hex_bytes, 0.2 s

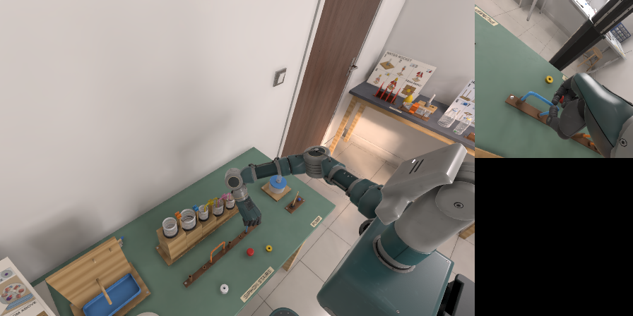R 130 920 572, 0 100 0, 70 0 -71, 0, tips 18 37 106, 19 53 108, 7 43 68, -10 40 61, -21 40 55. Base. Camera 1005, 6 69 72, 100 -8 0

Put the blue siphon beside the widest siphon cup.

7FD80976A800800800FFF8008008008008008008008007F4800800800800800800800800800
